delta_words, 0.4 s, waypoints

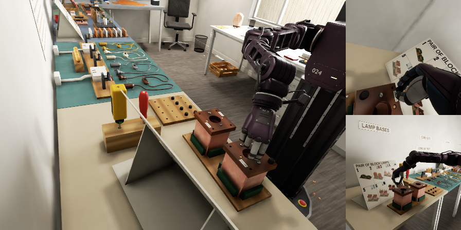R 238 349 362, 1 100 1, -41 1 -91, 10, tips 12 26 104, 20 48 105, 6 48 105, -9 36 47, -18 35 43. Base. Camera 519, 6 57 82, 99 -10 0

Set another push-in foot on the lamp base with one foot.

R right 2 down 16 near 13 tipaway 0 close 10t501508497i499497498m499495498r500500500l501500500 B500500500
